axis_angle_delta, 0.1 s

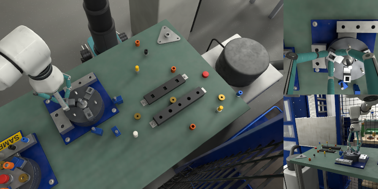R 557 -324 101, -4 -7 -100, 41 91 -9, 19, tips 0 -13 198, 15 9 199, -15 9 199. Base. Camera 918 -209 742, -36 19 -91, 48 88 -1

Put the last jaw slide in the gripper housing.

position: -0.1 -0.1 -1.0; rotation: -0.85 0.15 0.51 0.5; gripper: 0.5; thumb: 0.0 0.5 -0.1; index: -1.6 -0.5 -0.5; middle: 1.6 -0.5 -0.5
base: 0.0 0.0 0.0
